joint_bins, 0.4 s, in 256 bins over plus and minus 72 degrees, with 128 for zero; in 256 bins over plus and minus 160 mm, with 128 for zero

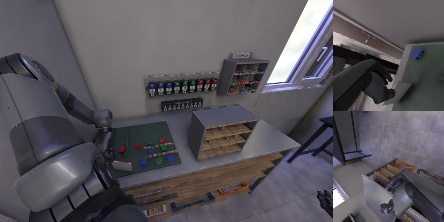R joints 27 73 -54 104 4 -18 -126, 676 -268 176, 86 49 11, 24 -20 -95, 40, tips 17 19 123, 26 75 125, 6 75 125, -15 75 121. L joints 8 128 -79 98 -27 75 -33, 176 527 120, 22 -29 -93, 85 53 4, 20, tips 17 -29 124, 25 -65 125, 6 -65 125, -13 -40 67. Torso joints 725. Base. Head 44 33. Camera 114 62 650, 61 58 -54, 69 -72 0

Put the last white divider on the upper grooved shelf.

128 128 128 128 128 128 128 104 128 128 128 128 128 128 128 128 128 128 128 128 128 127 128 126 127 129 127 51 128 128 128 128 128 128 128 128 128 128 128 128 128 128 128 128 128 128
